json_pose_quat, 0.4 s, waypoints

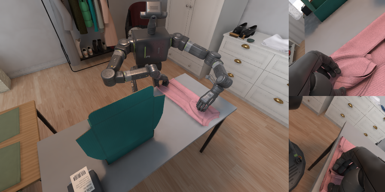R 295 22 27, -3 -1 -100, -34 94 0, 31, tips 15 24 124, 21 70 125, 4 70 125, -12 70 122, -28 72 109. L 598 217 34, -3 -1 -100, -32 95 0, 31, tips 15 -24 124, 21 -69 125, 4 -69 125, -12 -70 122, -27 -72 109. Base. Camera 1125 -310 782, -69 16 -71, 24 97 -1
{"right": {"position": [0.295, 0.022, 0.027], "rotation": [0.017, 0.175, -0.984, 0.002], "gripper": 0.031, "thumb": [0.015, 0.024, 0.124], "index": [0.021, 0.070, 0.125], "middle": [0.004, 0.070, 0.125], "ring": [-0.012, 0.070, 0.122], "little": [-0.028, 0.072, 0.109]}, "left": {"position": [0.598, 0.217, 0.034], "rotation": [0.017, 0.160, -0.987, 0.005], "gripper": 0.031, "thumb": [0.015, -0.024, 0.124], "index": [0.021, -0.069, 0.125], "middle": [0.004, -0.069, 0.125], "ring": [-0.012, -0.070, 0.122], "little": [-0.027, -0.072, 0.109]}, "base": [0.000, 0.000, 0.000]}

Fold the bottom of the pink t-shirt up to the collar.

{"right": {"position": [0.273, 0.085, 0.041], "rotation": [0.018, 0.122, -0.992, 0.001], "ring": [-0.012, 0.070, 0.121]}, "left": {"position": [0.569, 0.291, 0.046], "rotation": [0.017, 0.230, -0.973, 0.008], "ring": [-0.013, -0.070, 0.122]}}
